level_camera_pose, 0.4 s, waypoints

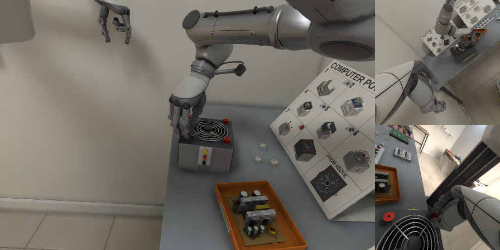R 22 326 532, -2 100 -3, -61 -4 -79, 11, tips 16 37 135, 26 65 136, 7 62 136, -11 43 71. L -226 166 832, 0 100 0, -100 0 9, 31, tips 13 -18 134, 16 -84 136, 7 -47 80, -11 -43 71. Base. Camera 438, 3 50 86, 100 -7 0
R505582383498600497439496421011t500500500i500500500m500500500r500500500 L443542458500600500400500509031t500500500i500500500m500500500r500500500 B500500500

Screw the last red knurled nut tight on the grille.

R506582383496600499408496461000t501510496i499492498m500495498r500500495 L444541458500600500400500509031
